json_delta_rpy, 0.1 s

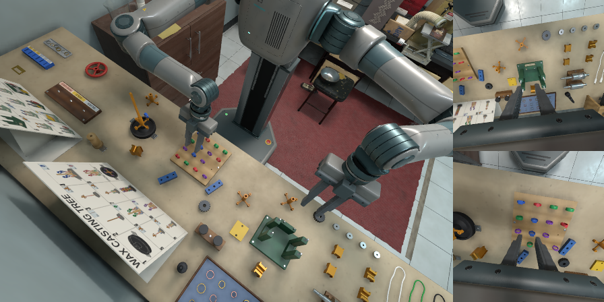R 592 17 935, 22 0 -98, 0 100 0, 35. L 604 455 1119, 26 0 -97, 0 100 0, 35. Base. Camera 906 287 1696, -44 -18 -88, -58 81 12

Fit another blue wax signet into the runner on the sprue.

{"right": {"position": {"x": -0.1, "y": 0.5, "z": -12.5}}, "left": {"position": {"x": -0.1, "y": -0.3, "z": 0.2}}}
